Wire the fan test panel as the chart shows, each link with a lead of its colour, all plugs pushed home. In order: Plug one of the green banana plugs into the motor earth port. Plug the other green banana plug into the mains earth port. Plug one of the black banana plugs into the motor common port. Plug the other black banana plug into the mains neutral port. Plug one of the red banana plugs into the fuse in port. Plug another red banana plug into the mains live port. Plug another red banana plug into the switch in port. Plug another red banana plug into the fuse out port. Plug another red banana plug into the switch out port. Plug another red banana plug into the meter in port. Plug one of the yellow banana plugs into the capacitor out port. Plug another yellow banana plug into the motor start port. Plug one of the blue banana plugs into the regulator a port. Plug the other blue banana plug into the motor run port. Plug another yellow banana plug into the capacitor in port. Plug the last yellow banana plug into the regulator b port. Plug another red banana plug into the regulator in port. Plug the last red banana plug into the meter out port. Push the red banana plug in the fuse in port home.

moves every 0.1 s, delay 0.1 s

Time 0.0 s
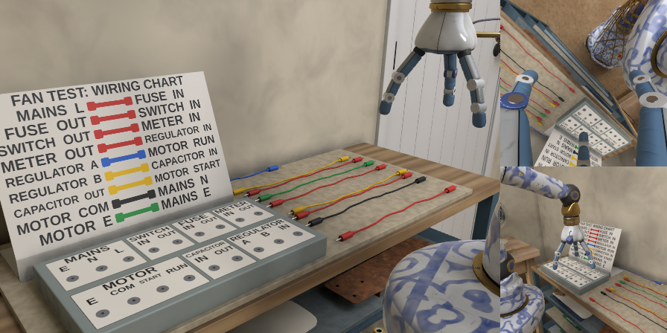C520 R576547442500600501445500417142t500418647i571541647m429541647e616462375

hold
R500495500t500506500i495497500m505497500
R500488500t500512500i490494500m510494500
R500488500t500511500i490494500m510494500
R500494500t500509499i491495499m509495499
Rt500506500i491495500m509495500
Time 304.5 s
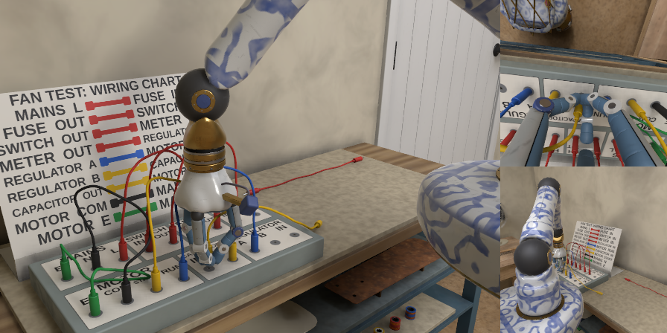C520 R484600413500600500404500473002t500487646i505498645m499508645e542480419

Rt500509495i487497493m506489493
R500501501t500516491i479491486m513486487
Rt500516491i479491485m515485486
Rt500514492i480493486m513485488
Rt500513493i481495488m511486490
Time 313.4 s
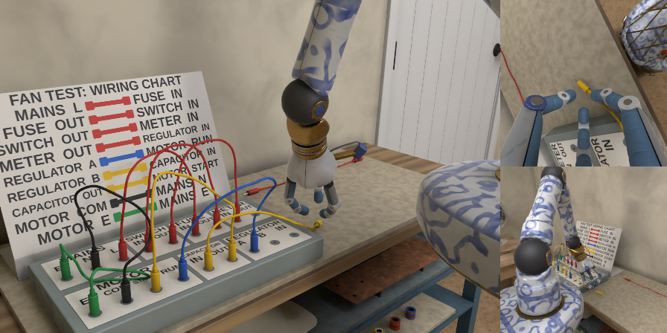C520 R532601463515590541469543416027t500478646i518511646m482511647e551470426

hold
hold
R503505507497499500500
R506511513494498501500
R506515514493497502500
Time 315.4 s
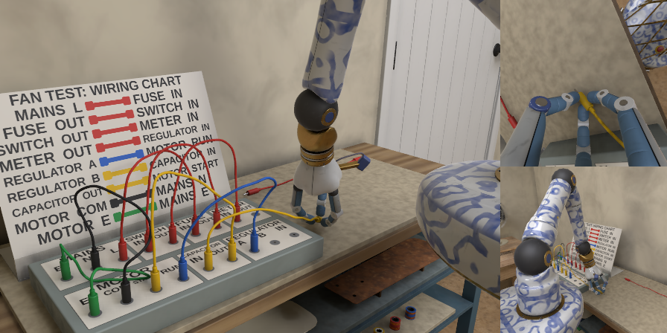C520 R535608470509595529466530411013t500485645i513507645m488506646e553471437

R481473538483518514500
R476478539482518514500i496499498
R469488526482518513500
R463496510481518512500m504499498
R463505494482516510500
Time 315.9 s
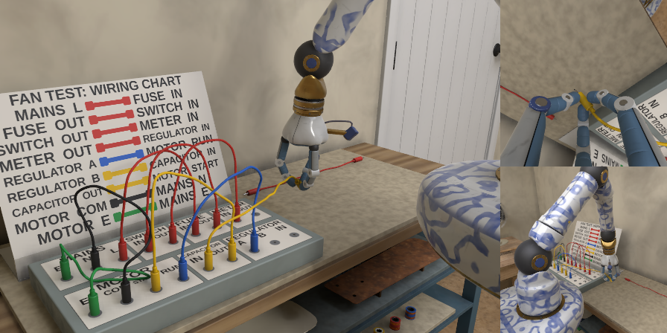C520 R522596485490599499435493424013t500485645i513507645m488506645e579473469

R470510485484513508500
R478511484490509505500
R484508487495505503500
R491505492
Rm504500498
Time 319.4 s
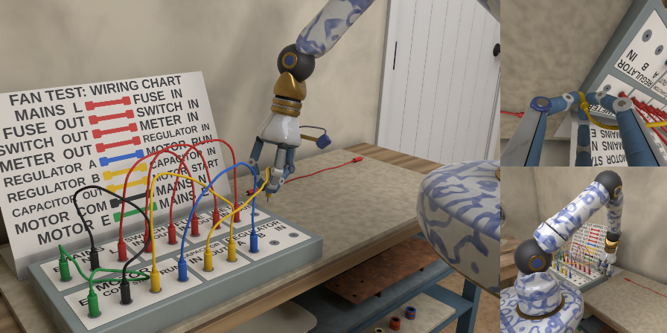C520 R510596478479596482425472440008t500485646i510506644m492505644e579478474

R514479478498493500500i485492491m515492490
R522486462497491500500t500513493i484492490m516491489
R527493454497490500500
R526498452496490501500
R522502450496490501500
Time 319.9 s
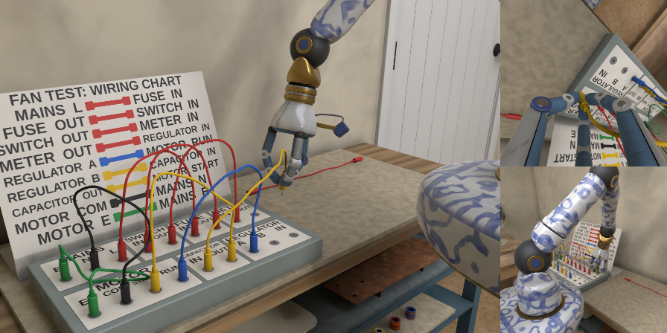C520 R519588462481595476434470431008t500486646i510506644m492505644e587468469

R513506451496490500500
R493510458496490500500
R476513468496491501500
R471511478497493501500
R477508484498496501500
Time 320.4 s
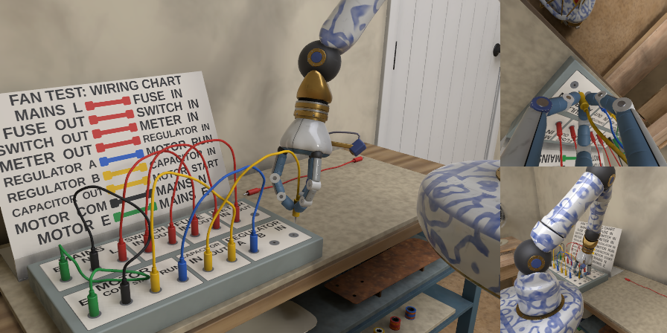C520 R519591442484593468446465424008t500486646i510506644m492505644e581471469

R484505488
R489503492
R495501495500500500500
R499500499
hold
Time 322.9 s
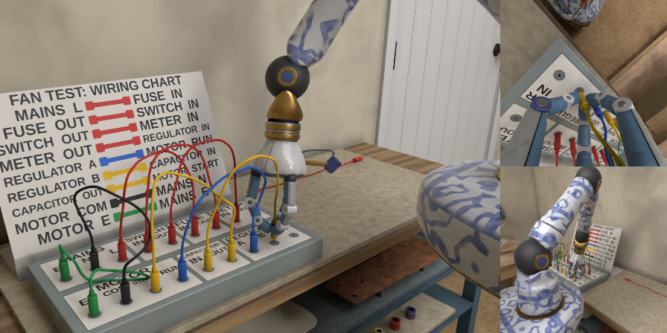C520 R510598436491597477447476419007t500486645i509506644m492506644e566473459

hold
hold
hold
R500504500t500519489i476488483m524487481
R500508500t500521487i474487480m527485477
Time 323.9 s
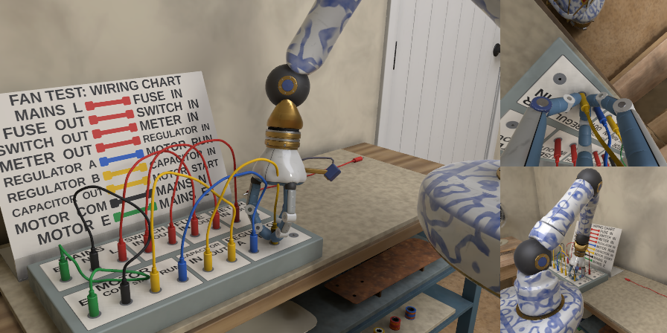C520 R510602436491597477447476419006t500489643i506510643m495508643e563475460

hold
hold
R500505499t500514492i482485486m518486486
R500501498t500505498i494494496m506495496
R500501498t500499500i501500500m501500500
R499501497t500499500i501501500m500501500
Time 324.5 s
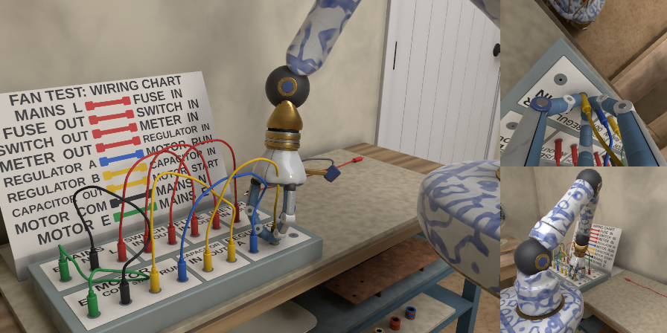C520 R510601436491597477447476419008t500488643i506511644m494509643e563475459

R499501496t500499500i501501500m499501500
R499501496t500499500i502501500
hold
R500498498t500501499
R502487502
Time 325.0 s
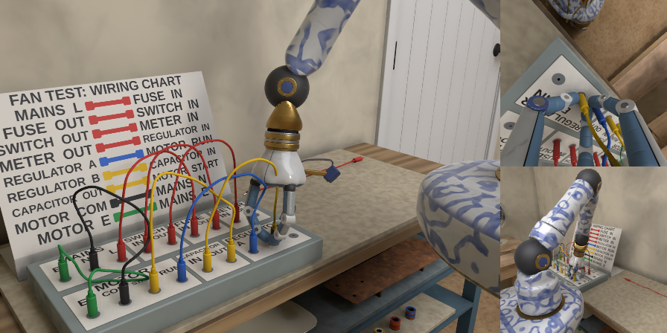C520 R510602435491597477447476419013t500484644i509512644m493510643e563475459

R504474506
R510462516
R516457525499501499500i502500500m497501500
R517456533t500497502i505499501m493501501
R512461539t500495503i507498502m491500502
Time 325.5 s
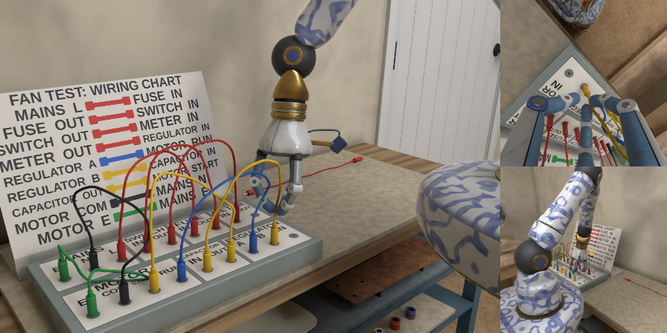C520 R515585443491597477446476419014t500485643i510513644m491511644e579464460

R502472546t500495503e520495507
R492483551t500496502i504499502m496500502
R485492550m498500501
R484498544i502500501
R490500527i501500500
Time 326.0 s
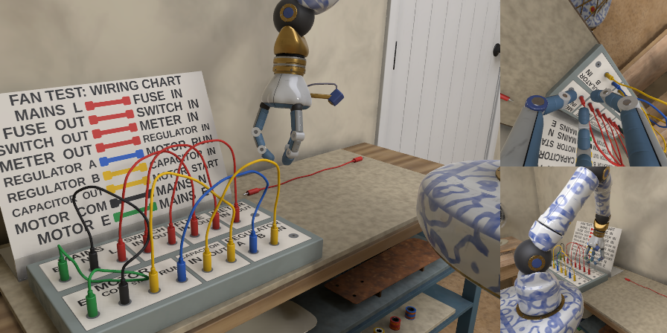C520 R514574464492597476446476420025t500479646i517511647m482511646e583466465

Rm499500500
hold
hold
hold
R500500500
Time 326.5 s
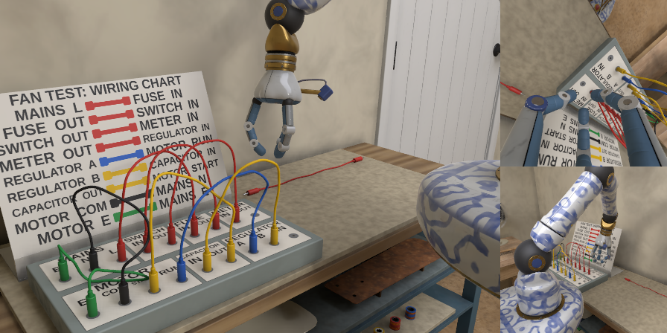C520 R511574471492597476446476420026t500479646i518511647m482511646e582469467

R500496504499503501500
R499490512498507502500
R499487524495514502500
R499491537492522503500
R500499545489527504500
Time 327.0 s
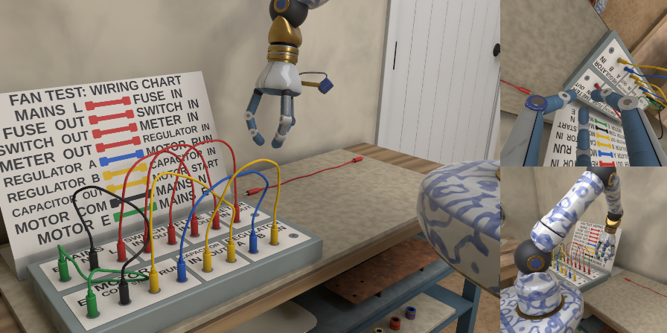C520 R511570480484595472432469433026t500479646i518511647m481511646e586470471

R500507548488528504500
R500516546487527503500
R500524542485527502500
R500530538484527502500
R500534534484526501500
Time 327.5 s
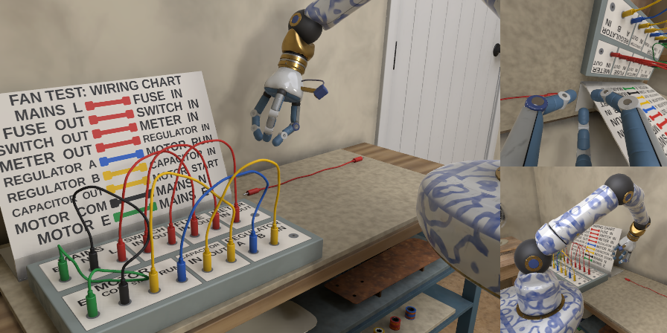C520 R510577501466586463413456477026t500479646i518511647m481511646e590482482

R500537532483525501500
R499539530481525500500
R499538528481523500500
R500535524482520500500
R500530518486516500500
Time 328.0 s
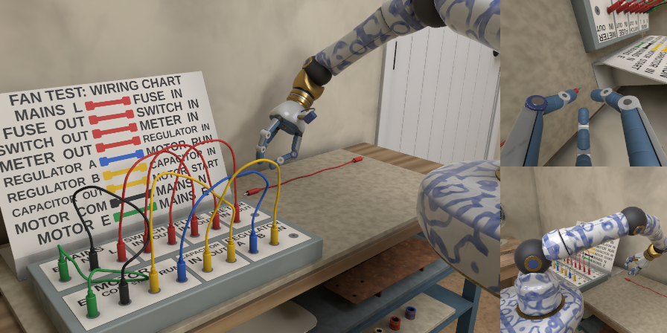C520 R509596517448573455415457530026t500479646i518511647m481511646e591507493

R500523511490510500500
R499515504495506500500
hold
R500501500
R500499500500500500500
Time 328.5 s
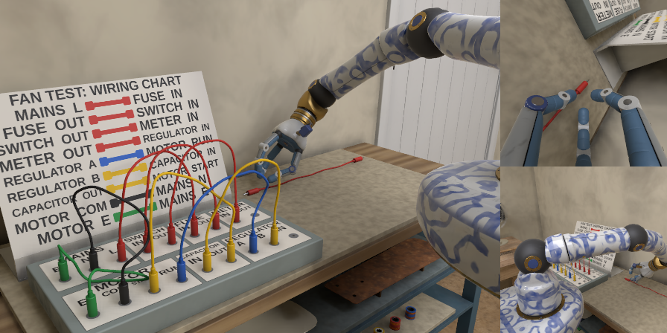C520 R509604521442567454420463546026t500479647i518511647m481511646e590522495

hold
hold
R494502494501500499500
R489505489501499498500
R487509487501499498500
R489511490
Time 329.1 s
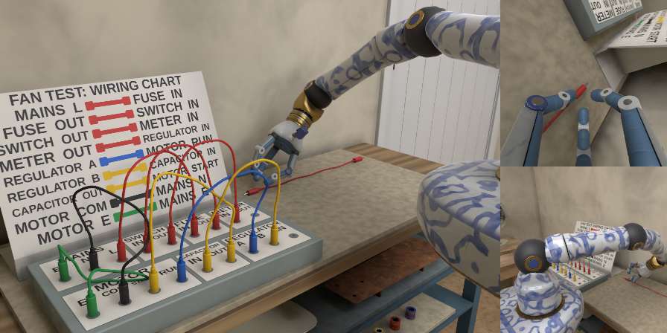C520 R506606518444568454419464546026t500479647i518511647m481511646e588522494

R492511493501500499500
R495510495t500503500i498499500m502499500
R498508498t500505500i496498500m504498500
R500506500t500505500
R500504500t500505500i496497500m504498500
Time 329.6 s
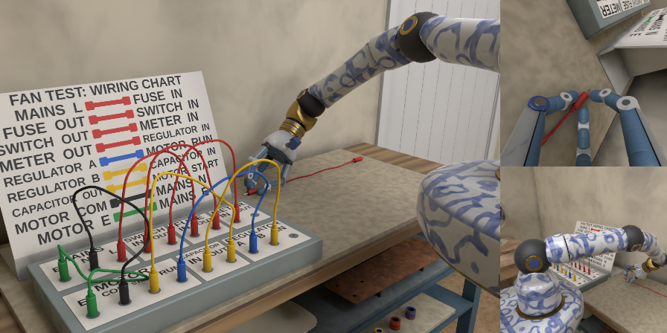C520 R503611515444569454418464545020t500483646i516510647m484510646e585524493

Ri496498500m504498500
Rt500501500i497498499m502498499
Rt500502498i495497497m504496497
hold
Rt500503499i496498498m504496498
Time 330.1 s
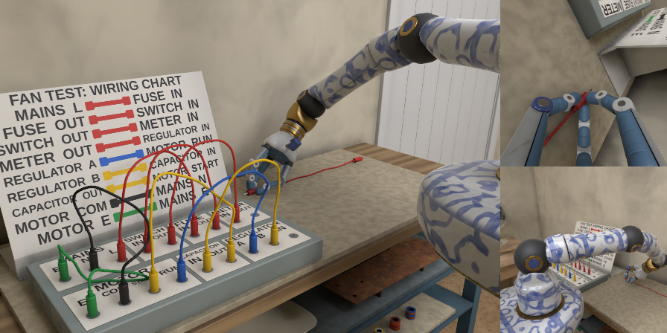C520 R503611515444569454418464545010t500487645i510506644m488508645e585525493

R500500500
R501490498500500501500
R502479493499500502500
R507475479498500503500t500502499i501501501m502497499
R511479465497500503500
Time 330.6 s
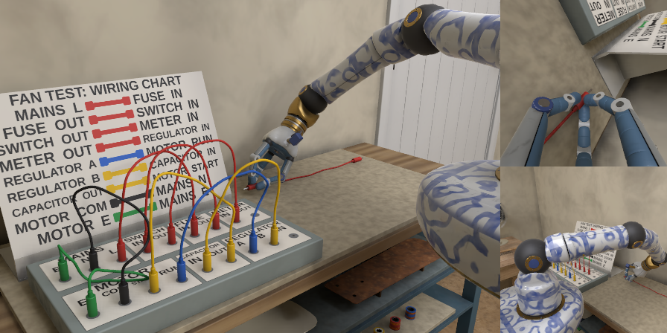C520 R504605511443567453419463546009t500487646i508505644m488508646e589517494

R513484458497500504500
R513486456496500504500
R513489455496500504500
R512491455496500504500
R506494460497499504500t500503499i500499500m503496498
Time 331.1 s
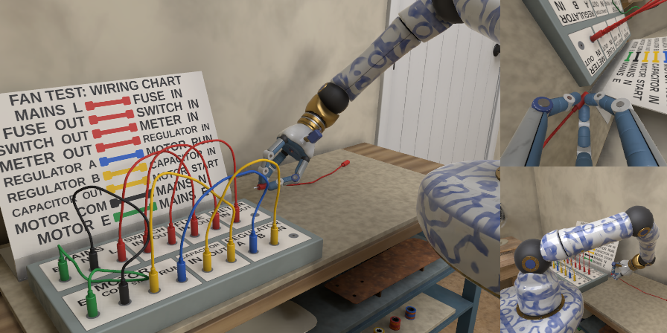C520 R510599491438561451422460548009t500487646i508505644m488508646e601506494

R500498467497499503500i499499499
R494503477i500499500
R492505487499500501500t500502499i501500500m502497499
R494504494
Rm502496499
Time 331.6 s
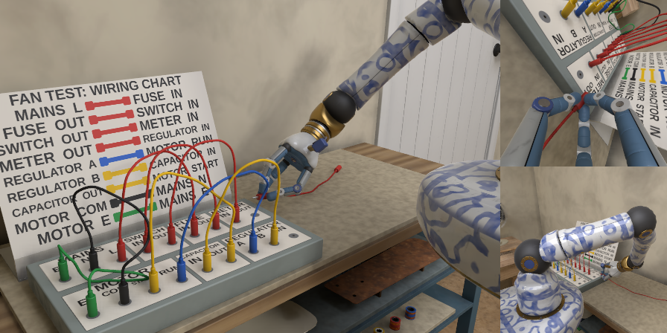C520 R509599478436558449423459549010t500487646i509505644m487508646e605506495

hold
hold
R500501500
R499505499
R499509497499500500500
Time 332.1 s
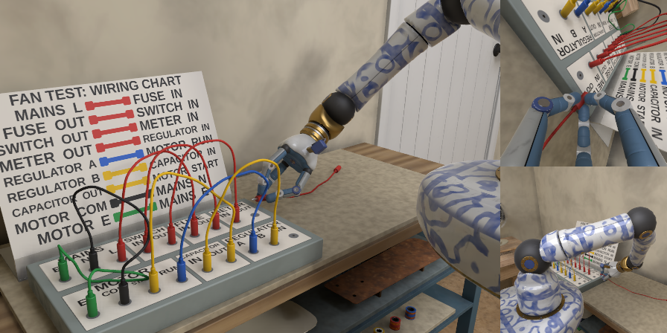C520 R509600478436557449423459549010t500487646i509505644m487508646e605506495

R499509497t500502500i501501501m501498499
R499507498t500501500
R499505499
R499505499m499497500
R500506500m498497500
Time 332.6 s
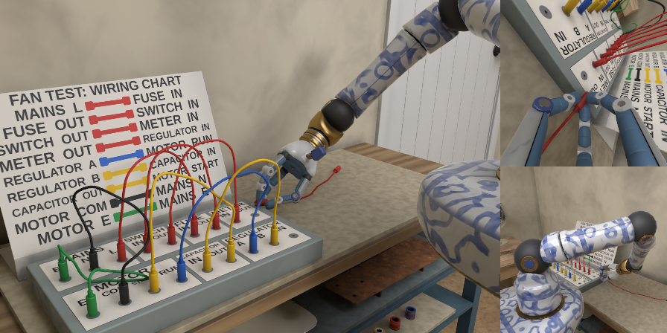C520 R508603477436557448423459550012t500487646i512507646m488509646e604510496

R501505500i499499499m499498500
R501505500m499499501
R500504500m501500500
Ri496497499
R500503499
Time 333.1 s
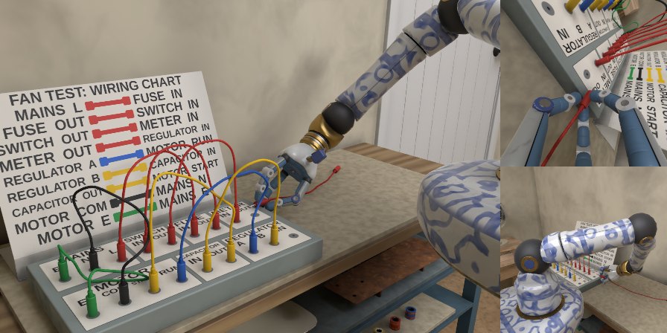C520 R509604477436557448424459550015t500487646i516510647m487507646e604511496

hold
hold
R499501499t500501499i493495497m502499498
R499499499t500504498i489493495m506496497
R500492500
R501484501
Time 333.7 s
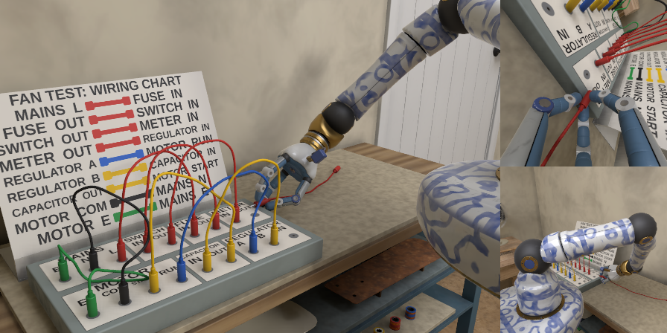C520 R509603477436557448424459550011t500488645i514508646m489506645e604510496

R502479501t500505498m507497497
R501481500t500506497m508496496
R500488500t500507497i493496497m509496495
R500495500i492496496m510495494
Rt500507496i490495495m511494493
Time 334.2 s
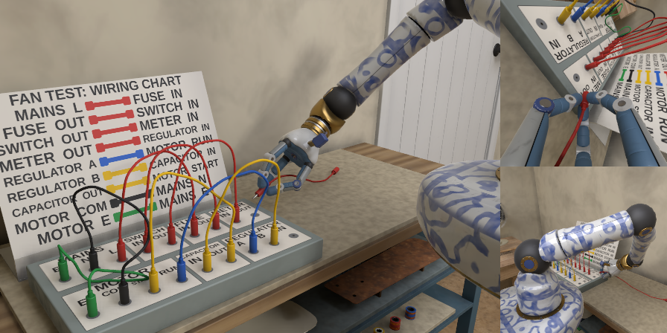C520 R509596477436557448423459550008t500490645i512507646m489505645e606503494

Rt500508496i488494494m512494493
hold
R500497500501499499500i489494494
R500486500505498498500m511493493
R500474499510497497500
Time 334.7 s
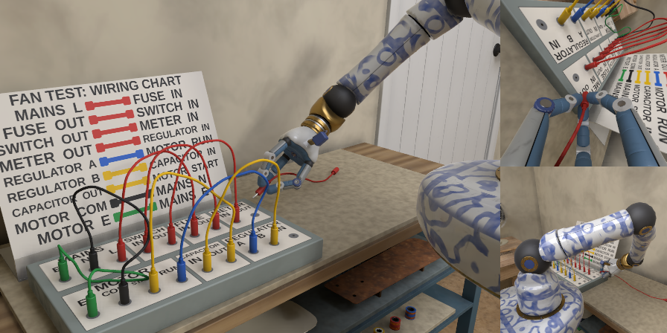C520 R509594478438559449422459548008t500490645i512507646m489505645e605500493

R501463498518494494500
R504460494524490491500t499509495i488494493m513493492
R512468483526488489500t499510494i486493492m514492491
R521483474525487487500t499512493i484492491m516491490
R526499469524487486500t499512493i484491490m517490489
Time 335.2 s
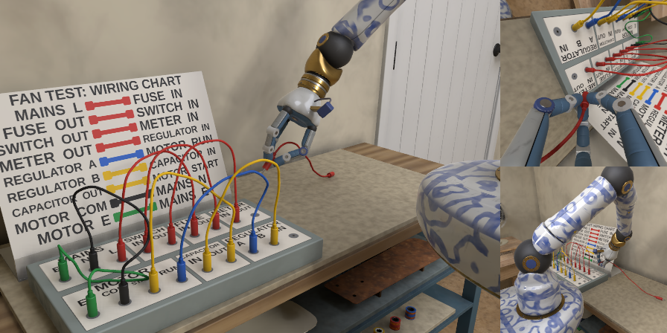C520 R514579472456584469410459517007t500490645i511507646m489505645e597469473

R527511467524486486500t499512493
R526517466523485485500t499512493
R522518465522484483500
R512519464520484482500e450492440
R501518465519485482500e449502442
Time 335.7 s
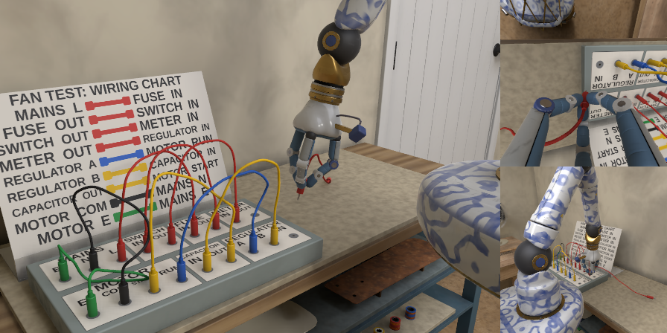C520 R526587455484599497403484480007t500490645i511507646m489505645e577456445

R491516470517487484500
R484513476513490487500
R484510483508494492500
R488507489t499510495i487493493m514491491
R495504495t499508496i491495495m512493493
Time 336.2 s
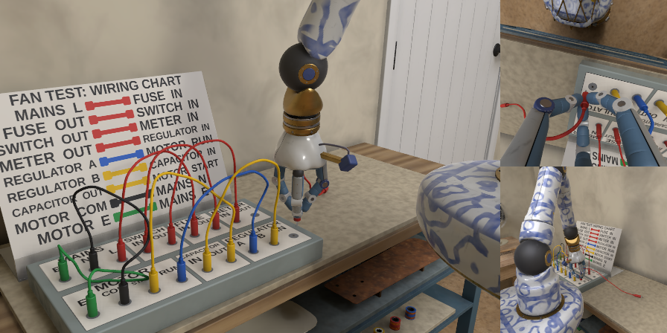C520 R521593444502599515407507465007t500490645i511507646m489505645e562460428

Rt499508496
R500500500t499508495
Rt499508495
R500500499t499508495
R499502498498500500500t499508496
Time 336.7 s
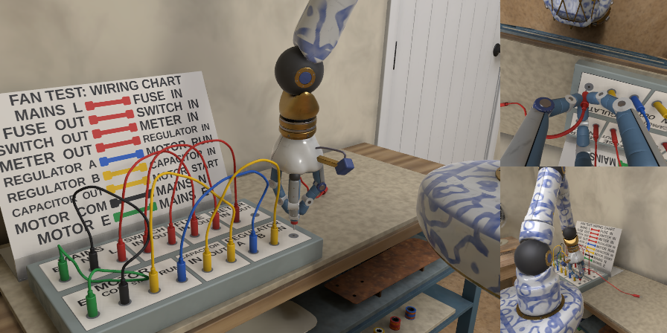C520 R520593443502599515407507465008t500490644i511507646m489505645e560461427

R498504496496500499500t499508496m513493492
R499505498t499508496i491495496
R500505499t499509496
R500505500t499509496m513492492
R500505500t498508495
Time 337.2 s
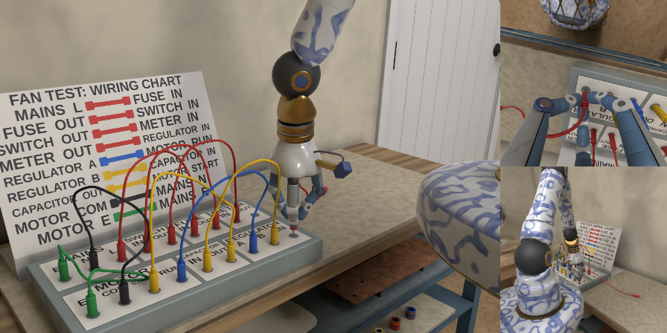C520 R520596442503599512407507464008t500490645i512507646m489505645e558463429

R500506500t498508495
R500506500t498509495i490494494m514491491
R500505500t498511494i488493493m515491490
Rt498512494i486492492m517490489
Rt498513493i485492492m517489488
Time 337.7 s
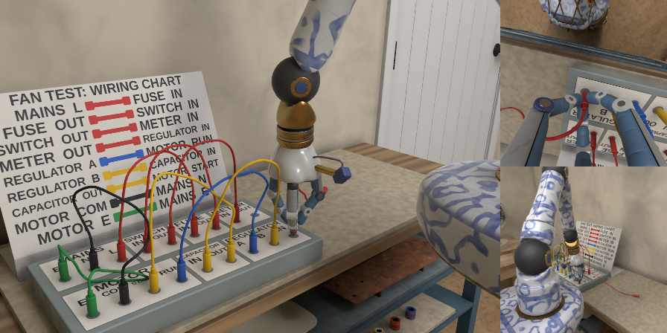C520 R520598442502599512407507465007t500490644i511507646m489505644e557464429

Rt498513493
R500502500t498515491i482490489m521488485
R500505500t498521487i475486482m527484478
R500508500t498522486i474486481m528484477
R500510500t498521486
